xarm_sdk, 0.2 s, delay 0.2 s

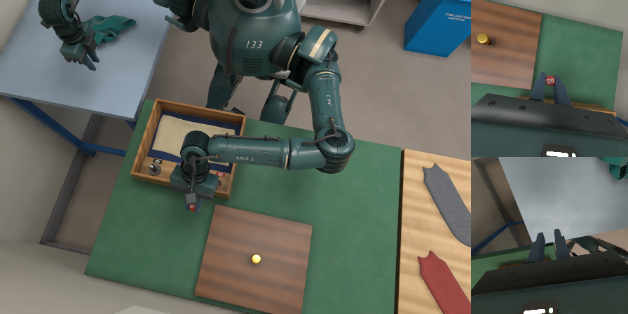R 357 -379 153, 0 0 -100, -94 -34 0, 20. L 565 141 145, 48 14 -87, 28 -96 0, 17. Base. Camera 620 315 961, -27 -17 -95, -53 85 0
right.set_servo_cartesian([357.0, -378.7, 152.9, 179.9, -0.1, -70.0])
right.set_gripper_position(156)
left.set_servo_cartesian([564.8, 141.4, 144.5, -179.8, -30.0, 16.3])
left.set_gripper_position(130)
base.move(0.0, 0.0, 0.0)

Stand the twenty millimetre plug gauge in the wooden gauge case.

right.set_servo_cartesian([357.2, -378.5, 153.0, 179.9, -0.2, -69.9])
left.set_servo_cartesian([473.2, 141.0, 133.9, -179.7, -29.5, 18.9])
left.set_gripper_position(0)
base.move(-0.1, 0.1, 0.0)
